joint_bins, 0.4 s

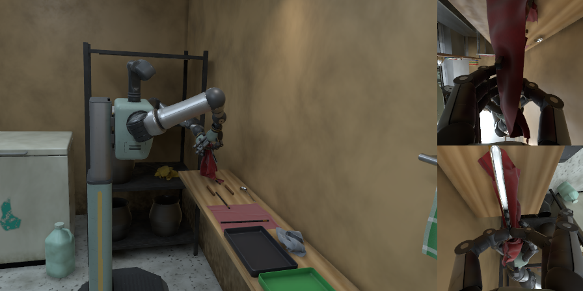R joints 119 22 -111 107 -42 23 5, 488 68 182, -1 47 -88, -100 -2 0, 0, tips 0 -10 128, 23 89 140, 0 7 130, -23 94 137. L joints 95 70 -115 113 -11 42 -27, 483 121 163, 1 -95 -30, 100 0 4, 31, tips 0 24 145, 23 -25 147, 0 -25 147, -23 -25 147. Torso joints 709. Base. Camera -91 -1903 691, 29 93 -23, 96 -29 6

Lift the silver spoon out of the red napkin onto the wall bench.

128 128 128 128 128 128 128 0 128 128 128 128 128 128 128 128 128 128 128 128 128 128 128 128 128 128 128 33 128 124 128 128 133 128 128 133 128 128 133 128 128 128 128 128
